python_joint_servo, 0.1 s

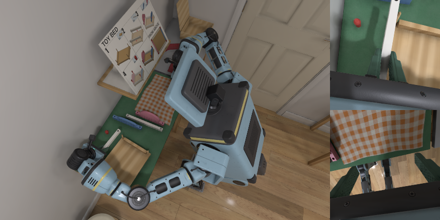R joints 152 44 -84 121 118 -100 81, 398 -169 966, 0 0 -100, 0 -100 0, 110. L joints 123 54 -70 65 120 -100 -80, 591 355 898, -8 -61 -79, -99 14 0, 15. Torso joints 256. Base. Camera 206 596 1965, 15 -48 -86, -91 -40 6
right.servo_j([2.648, 0.765, -1.470, 2.112, 2.065, -1.744, 1.409])
right.gripper.move(0.110)
left.servo_j([2.143, 0.940, -1.226, 1.139, 2.087, -1.747, -1.388])
left.gripper.move(0.015)
torso.move(0.256)
base.move(0.000, 0.000, 0.000)

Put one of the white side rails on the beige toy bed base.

right.servo_j([2.649, 0.765, -1.469, 2.113, 2.066, -1.744, 1.410])
left.servo_j([2.140, 1.021, -1.261, 1.269, 2.119, -1.689, -1.353])
left.gripper.move(0.000)
